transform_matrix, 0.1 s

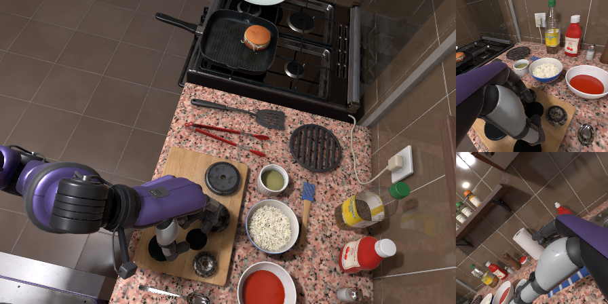R 724 -84 232, 38 91 -19, 93 -37 4, 168, tips 26 -18 216, 37 182 218, 7 183 219, -22 184 213, -49 181 180. L 671 393 75, 34 -23 -91, -58 -82 -1, 25, tips 29 -46 197, 29 -116 199, 11 -79 109, -18 -75 98, -39 -73 89. Camera 679 238 889, 2 46 -89, 97 20 13
right matrix: 0.033 0.926 0.375 0.724 0.191 -0.375 0.907 -0.084 0.981 0.042 -0.189 0.232; gripper: 0.168; thumb: 0.026 -0.018 0.216; index: 0.037 0.182 0.218; middle: 0.007 0.183 0.219; ring: -0.022 0.184 0.213; little: -0.049 0.181 0.180
left matrix: 0.742 -0.575 0.344 0.671 -0.527 -0.818 -0.230 0.393 0.413 -0.011 -0.910 0.075; gripper: 0.025; thumb: 0.029 -0.046 0.197; index: 0.029 -0.116 0.199; middle: 0.011 -0.079 0.109; ring: -0.018 -0.075 0.098; little: -0.039 -0.073 0.089

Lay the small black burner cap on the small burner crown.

right matrix: 0.032 0.926 0.375 0.724 0.190 -0.374 0.908 -0.084 0.981 0.043 -0.188 0.232
left matrix: 0.734 -0.583 0.349 0.678 -0.527 -0.813 -0.248 0.376 0.428 -0.002 -0.904 0.066; gripper: 0.009; thumb: 0.030 -0.059 0.193; index: 0.032 -0.102 0.194; ring: -0.018 -0.075 0.097; little: -0.038 -0.073 0.089
